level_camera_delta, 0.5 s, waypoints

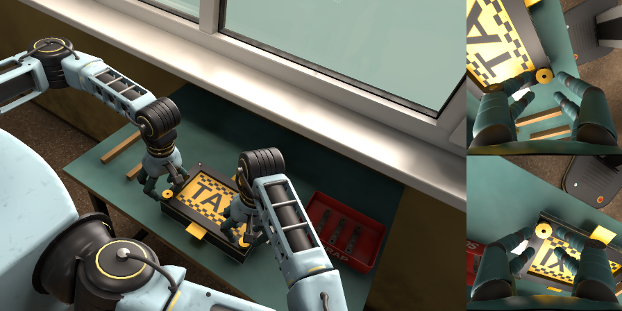R 92 649 389, 0 100 0, -99 0 13, 35, tips 18 -25 131, 19 26 131, -19 24 131, -19 -24 130. L -107 650 506, 0 100 0, -84 0 -54, 35, tips 18 26 131, 19 -25 131, -19 -24 131, -19 24 131. Base. Camera 731, 7 72 69, 100 -10 0

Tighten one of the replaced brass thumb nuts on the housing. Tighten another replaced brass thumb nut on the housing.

R481500488500351500499t500499500i500500500m500501500r500499501 L492500479499351500500t500500500i500499500m500499500r500501500 B500500500
